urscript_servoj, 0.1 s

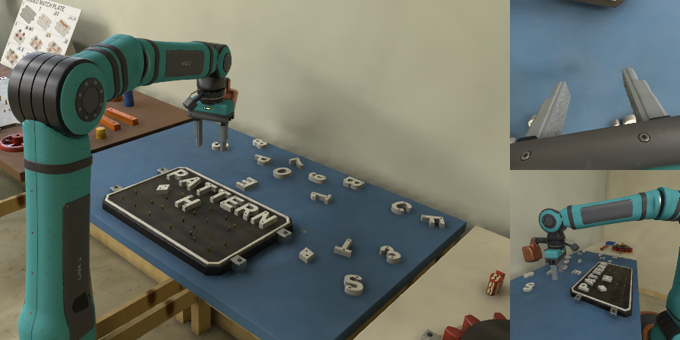R joints 2 4 99 0 78 -1, 693 -22 69, -1 0 -100, 1 100 0, 58. Camera -516 -557 652, 85 29 -44, 34 -94 4
servoj([0.0325, 0.0690, 1.7198, -0.0047, 1.3564, -0.0171])
rq_move(120)

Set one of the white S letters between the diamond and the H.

servoj([0.0096, 0.1834, 1.5817, -0.0028, 1.3721, -0.1081])
